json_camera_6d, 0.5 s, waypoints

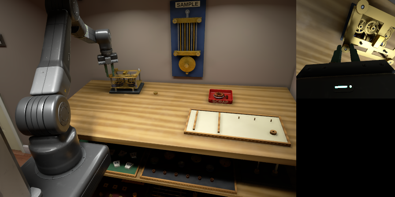R -224 -144 1301, 8 88 47, 97 -17 16, 22. Base. Camera 592, -8 -88 -47
{"arm": {"position": [-0.224, -0.144, 1.301], "rotation": [-0.220, -0.448, 0.867, 0.972, -0.171, 0.159], "gripper": 0.022}, "base": [0.000, 0.000, 0.000]}

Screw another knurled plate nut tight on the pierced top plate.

{"arm": {"position": [-0.223, -0.144, 1.300], "rotation": [-0.224, -0.446, 0.867, 0.972, -0.173, 0.162], "gripper": 0.037}, "base": [0.000, 0.000, 0.000]}
